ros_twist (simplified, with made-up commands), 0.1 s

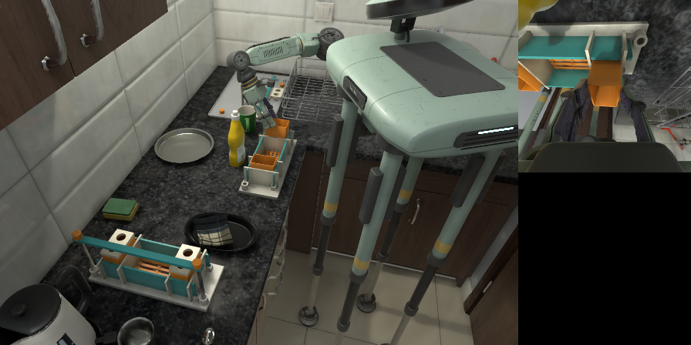R 434 272 141, -32 -43 -84, 86 -51 -7, 52. Base. Camera -719 579 907, 74 -17 -65, -22 -98 0

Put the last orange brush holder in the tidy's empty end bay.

twist: {linear: {x: 0.001, y: 0.001, z: -0.023}, angular: {x: 0.00, y: 0.00, z: 0.00}}
gripper: {position: 0.048}
cmd_vel: {linear: {x: 0.000, y: 0.000}, angular: {z: 0.00}}
